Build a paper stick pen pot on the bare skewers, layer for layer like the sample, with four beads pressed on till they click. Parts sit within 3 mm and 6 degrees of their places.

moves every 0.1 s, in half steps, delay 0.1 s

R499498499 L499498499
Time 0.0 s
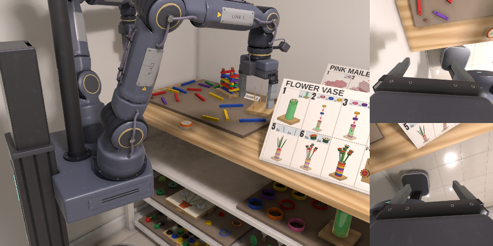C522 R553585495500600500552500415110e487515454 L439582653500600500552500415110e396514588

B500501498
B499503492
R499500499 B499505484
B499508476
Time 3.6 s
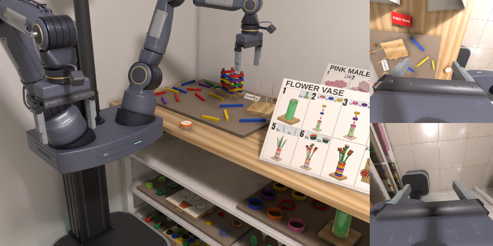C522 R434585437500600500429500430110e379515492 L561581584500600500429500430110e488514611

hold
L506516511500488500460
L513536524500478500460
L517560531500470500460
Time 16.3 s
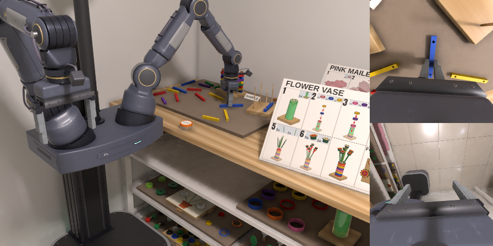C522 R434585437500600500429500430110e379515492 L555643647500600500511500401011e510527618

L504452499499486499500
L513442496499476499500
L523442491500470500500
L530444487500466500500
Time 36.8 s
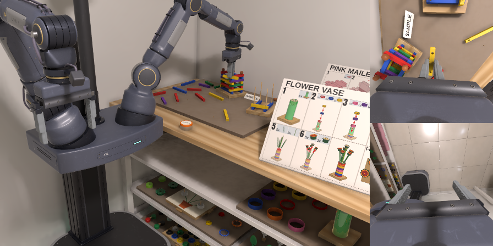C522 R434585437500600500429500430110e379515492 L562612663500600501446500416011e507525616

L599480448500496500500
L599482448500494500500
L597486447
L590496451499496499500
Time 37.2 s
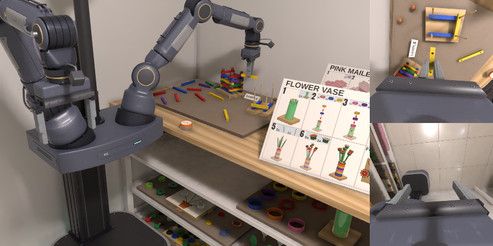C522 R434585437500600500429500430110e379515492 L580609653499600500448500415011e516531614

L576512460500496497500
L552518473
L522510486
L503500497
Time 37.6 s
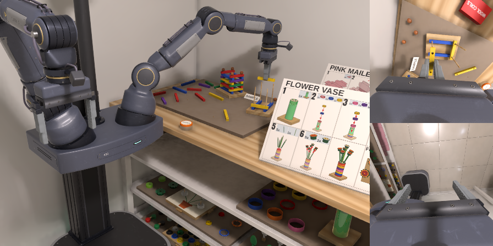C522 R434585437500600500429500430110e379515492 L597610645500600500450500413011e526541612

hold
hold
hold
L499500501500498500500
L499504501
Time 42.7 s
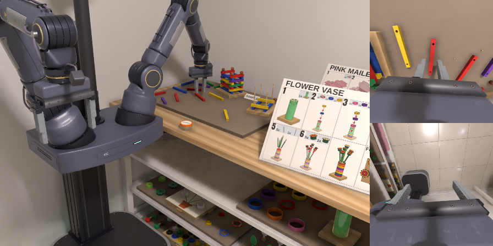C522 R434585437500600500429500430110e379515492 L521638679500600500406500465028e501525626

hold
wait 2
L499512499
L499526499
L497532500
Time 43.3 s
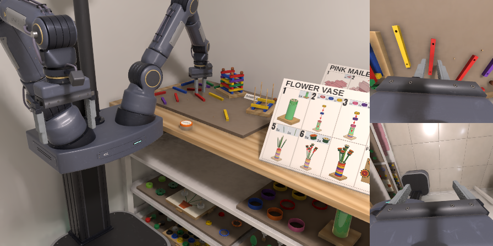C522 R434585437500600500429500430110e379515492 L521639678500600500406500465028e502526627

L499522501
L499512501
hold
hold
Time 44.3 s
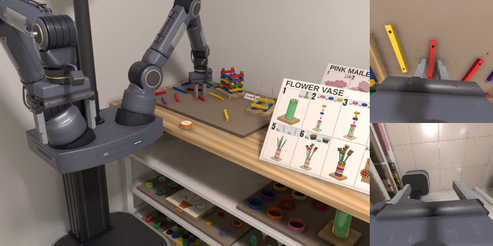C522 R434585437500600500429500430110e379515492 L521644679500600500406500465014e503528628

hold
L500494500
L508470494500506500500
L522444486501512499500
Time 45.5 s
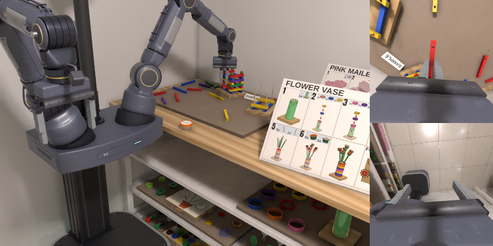C522 R434585437500600500429500430110e379515492 L551620660499600501400499506011e498521619

L587462443499534499500
L590464443500534500500
L589466444500534500500
L590472443499534499500e548528485
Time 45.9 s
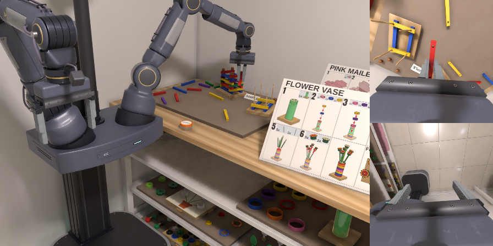C522 R434585437500600500429500430110e379515492 L572612646500600500406499533011e506524617

L576486451499530499500
L565498457500524500500
L537500477500514500500
L513500493
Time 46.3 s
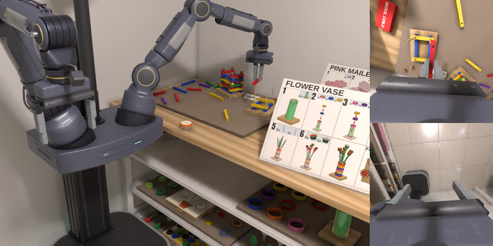C522 R434585437500600500429500430110e379515492 L586610638499600500413499549011e515530614

hold
L497498500500500497500
hold
hold
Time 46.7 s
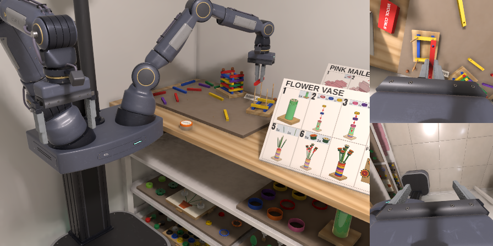C522 R434585437500600500429500430110e379515492 L586610638500600500413500549011e515530614

L496502499
L496506499499502501500
L496512499
L497518500
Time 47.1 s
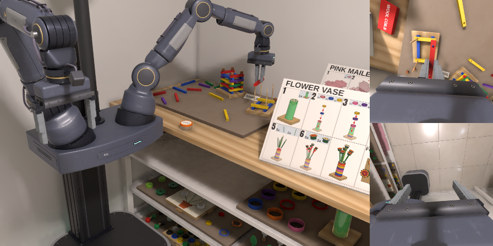C522 R434585437500600500429500430110e379515492 L586612638500600500413500550011e515530614

L497528500
L499538501
L497544500
L499546501
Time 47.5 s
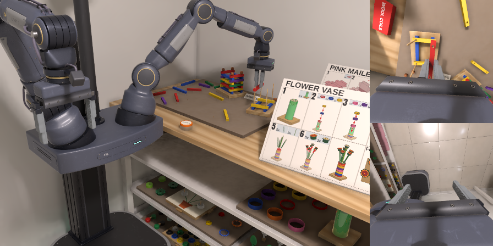C522 R434585437500600500429500430110e379515492 L586620638499600500413500550011e517532615

L499546501
L497544500
L499540499
L497534500
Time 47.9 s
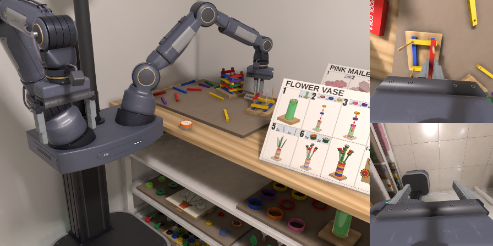C522 R434585437500600500429500430110e379515492 L586628638500600500413500550011e519535615

L497524500
L497514500
L499506501
hold
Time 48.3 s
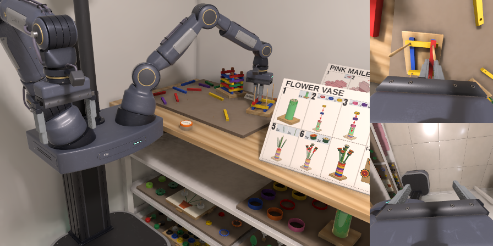C522 R434585437500600500429500430110e379515492 L586633638500600500413500550011e521537616

hold
hold
L497500500500500500517
hold
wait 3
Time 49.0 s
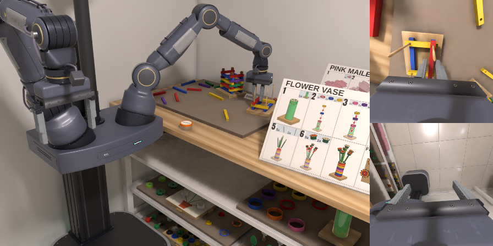C522 R434585437500600500429500430110e379515492 L586633638500600499413500550028e521537616

hold
L499480501501500499500
L499450501
L486430506501496499500
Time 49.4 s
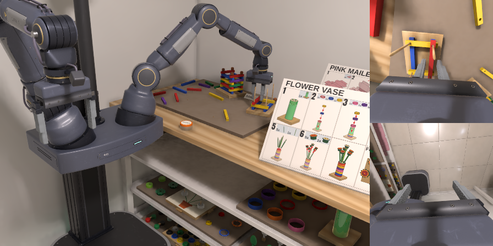C522 R434585437500600500429500430110e379515492 L586631638500600500413500550028e521536616

L459434516500492500500
L432454526500488500500
L411478536500484500500
L401496541500480500500
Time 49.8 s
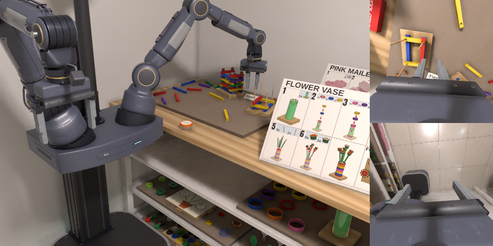C522 R434585437500600500429500430110e379515492 L577620641501600500410500544028e512528616

L397506542500480500500
L399508541501482501500
L399510541500482503500
L400512542499480501500
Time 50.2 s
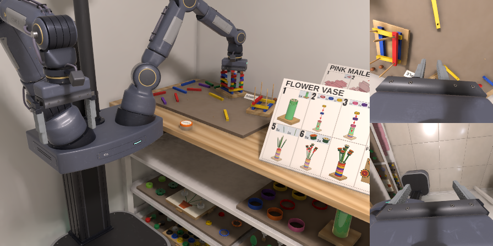C522 R434585437500600500429500430110e379515492 L556621650500600501405500531028e500521617

L400514542500480500500
L399516541500482500500
L401516541500482500500
L401516541500482500500
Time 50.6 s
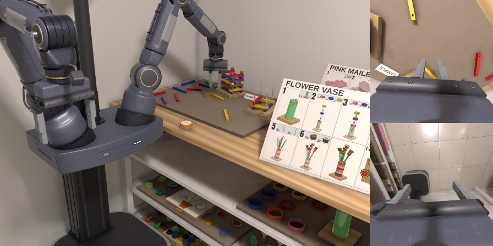C522 R434585437500600500429500430110e379515492 L533625659500600500401500516028e490516616

L400518542500482500500
L401520541500482500500
L401524541501480501500
L401526541500480503500
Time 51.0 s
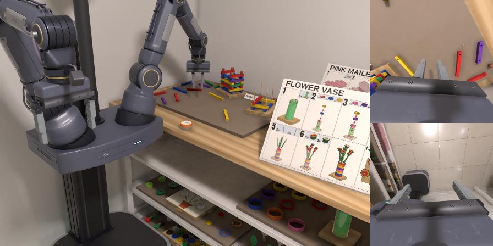C522 R434585437500600500429500430110e379515492 L512629668500600501400500502028e488516617

L403526539499482501500
L414528536500484500500
L435528526500486500500
L452526520500490500500e503512531
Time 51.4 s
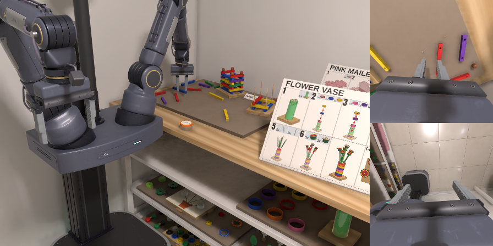C522 R434585437500600500429500430110e379515492 L495635675500600500400500490028e492519622

L470518513500494500500e490506524
hold
hold
hold
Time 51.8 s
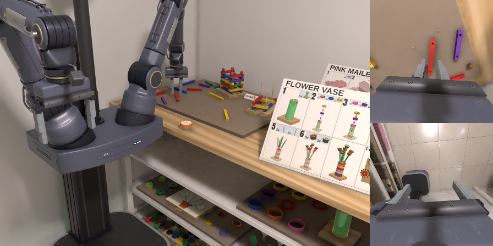C522 R434585437500600500429500430110e379515492 L491638677500600500401500488028e491520625

hold
hold
hold
L499502499
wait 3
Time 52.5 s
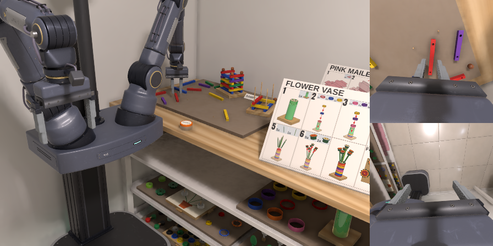C522 R434585437500600500429500430110e379515492 L491638676500600500401500488028e491520625

L499514501
L497526500e499508521
L497530500e496508524
L497522500e496506518
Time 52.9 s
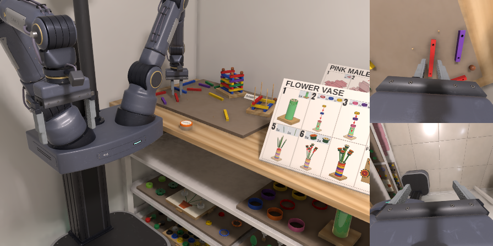C522 R434585437500600500429500430110e379515492 L491641676500600500401500488028e491521627

L500512500
hold
hold
hold
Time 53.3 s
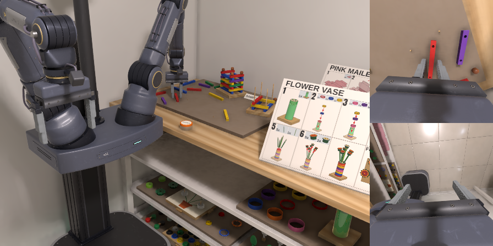C522 R434585437500600500429500430110e379515492 L491644676500600500401500488028e491522630

L497498500500500500481
hold
hold
L500500500
hold
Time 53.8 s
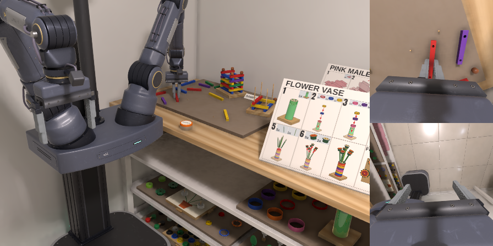C522 R434585437500600500429500430110e379515492 L491644676500600500401500488011e491522630

hold
L506486497
L520458491501504499500
L544440481501510499500
L570442468500514500500
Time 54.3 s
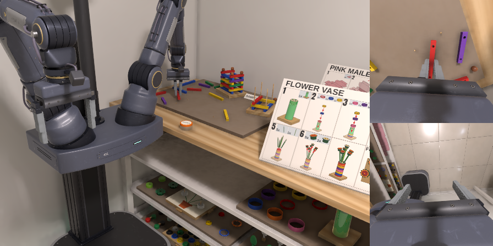C522 R434585437500600500429500430110e379515492 L494638675500600501401500490011e490520627

L589452461499516501500
L599456459500516500500
L597460458500516500500
L599462457500518500500
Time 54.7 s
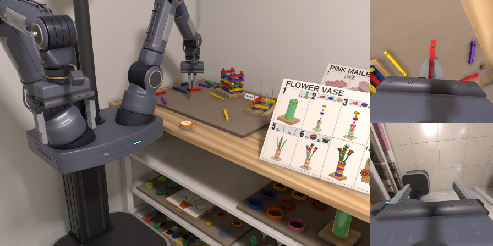C522 R434585437500600500429500430110e379515492 L513628667500600501400500501011e486515618

L600464458499518499500
L601464457499518499500
L599468457499516499500
L601468457500516500500
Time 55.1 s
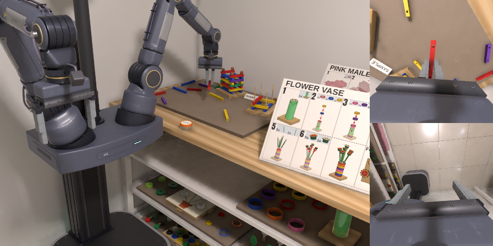C522 R434585437500600500429500430110e379515492 L534621658500600500401500514011e486515617

L601470457500518500500
L601470457499518499500
L599472457499518499500
L601472457500518500500
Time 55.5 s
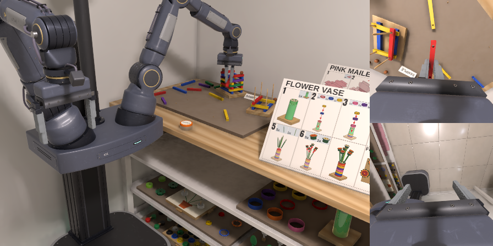C522 R434585437500600500429500430110e379515492 L556614649500600500403500526011e492518619

L603474455500516500500
L604478454499516499500e560540514
L603482455500518497500
L604484457501518499500
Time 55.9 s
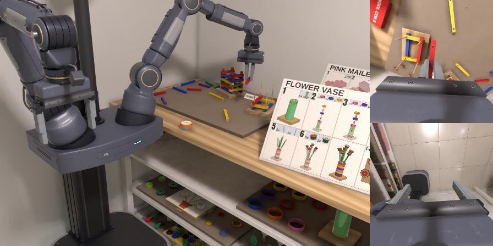C522 R434585437500600500429500430110e379515492 L580609638500600500408500540011e507527622

L596494459500516500500
L582510465499514499500
L556516477500510497500
L523508488
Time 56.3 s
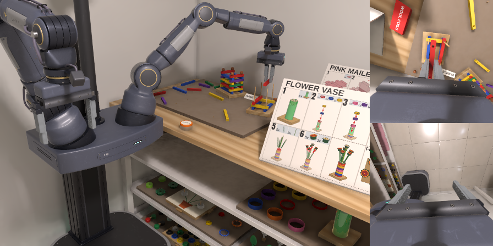C522 R434585437500600500429500430110e379515492 L597610631499600500412499548011e519537621

hold
hold
hold
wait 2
L499496501
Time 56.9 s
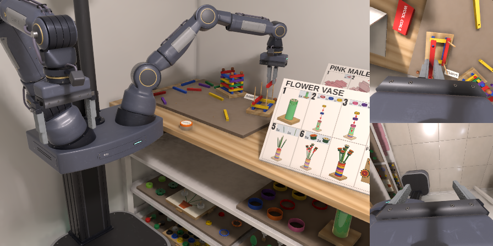C522 R434585437500600500429500430110e379515492 L598611631500600500413500549011e521539620

hold
L497496500
hold
L497496500500502500500
L497498500
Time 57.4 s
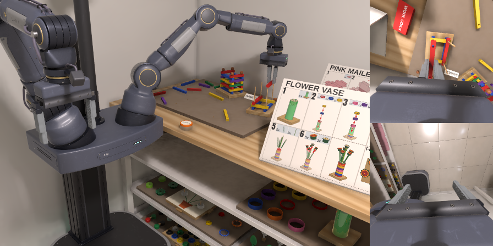C522 R434585437500600500429500430110e379515492 L598610631500600500413500549011e521539620

L496502501
L493504501499500501500
L496510501
L497518500
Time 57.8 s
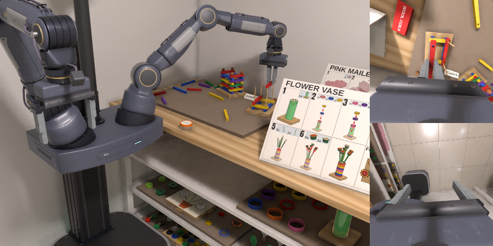C522 R434585437500600500429500430110e379515492 L598612631499600500413500550011e522539620

L497530500
L497538500
L497542500
L497544500
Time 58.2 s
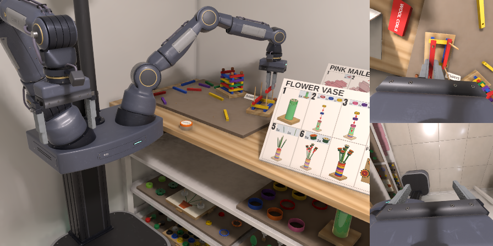C522 R434585437500600500429500430110e379515492 L598618631499600500413500550011e522541621

L499546501
L497546500
L497542500
L497534500
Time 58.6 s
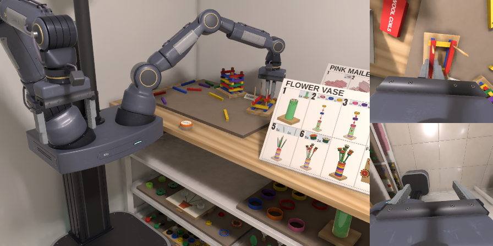C522 R434585437500600500429500430110e379515492 L598628631499600500413499550011e524543622

L499524501
L497514500
hold
hold
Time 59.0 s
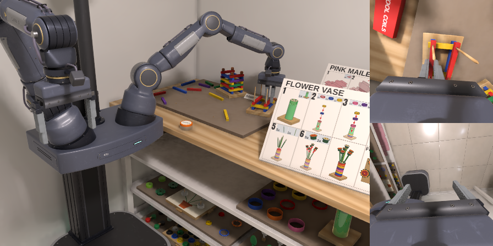C522 R434585437500600500429500430110e379515492 L598633631499600500413500550011e526546622

L497498500500500500510
hold
hold
hold
hold
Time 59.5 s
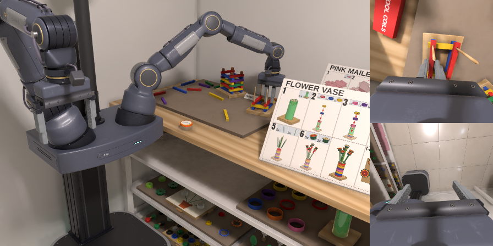C522 R434585437500600500429500430110e379515492 L598633631499600500413499550021e526545622

L497472500
L499438501500500497500
L490412516500496497500
L476410536500488500500
